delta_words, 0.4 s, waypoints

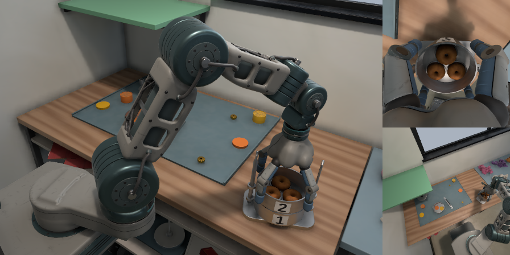R 247 577 616, 0 100 0, 55 0 -83, 142, tips 0 -81 158, 81 0 158, 0 80 158, -81 0 158. Base. Camera 667, 1 55 84, 100 -2 0

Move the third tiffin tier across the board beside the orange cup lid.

R left 16 up 48 away 11 ccw 5 open 1t500499500i501500500m500500500r499500500
